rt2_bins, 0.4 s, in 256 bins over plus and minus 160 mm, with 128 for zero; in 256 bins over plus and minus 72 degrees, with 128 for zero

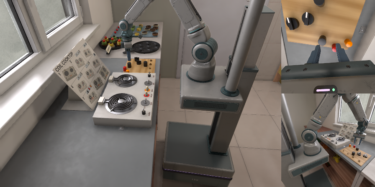R 528 -145 95, 0 0 -100, -31 95 0, 41. Base. Camera 214 989 668, 17 -78 -60, -98 -18 -4

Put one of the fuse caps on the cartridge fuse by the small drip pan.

0 131 119 114 128 128 128 160 128 128 128
